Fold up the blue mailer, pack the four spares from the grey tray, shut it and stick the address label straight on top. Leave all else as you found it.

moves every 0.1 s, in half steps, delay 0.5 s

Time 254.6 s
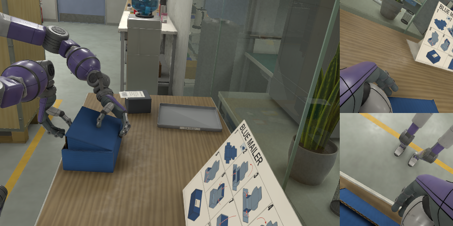C525 R419638495572569502431572498039t514517624i521570625m504571625r488571621e394581427 L461635497487551415404472498071t515497624i521411625m504411625r488410622e389579582

R508480446505460480500t500506500 L489514499503500481500t499496500e511484487
R507486459504472484500 L493514498501500487500t497495500e504496493
R505492474504482491500 L498512499501500496500t495494500
L503506497501500512500t493494500m500502500r500502500
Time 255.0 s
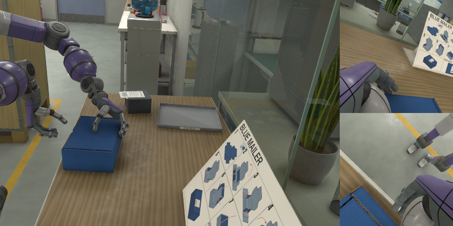C525 R417632485578557526445582485041t515514625i521570625m504571625r488571621e386576408 L459637497496552415401488497076t507502623i521411625m504411625r488410622e389575583

R501498498499496498500 L509498495501500527500t492494500m500503500
L513482503500500535500t494493500
R500500500500500500500 L516464514499500534500t500497500m500503500
L523440523500500537500t505500500r500503500
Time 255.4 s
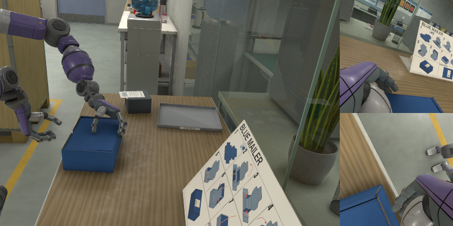C525 R419627474574544550464590476033t515522625i521570625m504571625r488571621e372571390 L458637497503553415400501498076t516501624i521411625m504409625r488409622e391572581

L527424522499500542500m500500501r500502500
L524430518499500540500m500499500r500499500
L518446514499500534500t502501500r500499500
L510470507499500519500
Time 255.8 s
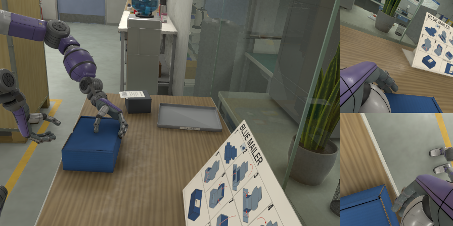C525 R419626473573542554466591475032t515523625i521570625m504571625r488571621e370570388 L459636497494552415401485498069t509495624i521411625m504410625r488409622e389575583

L503488503500500506500
hold
hold
hold
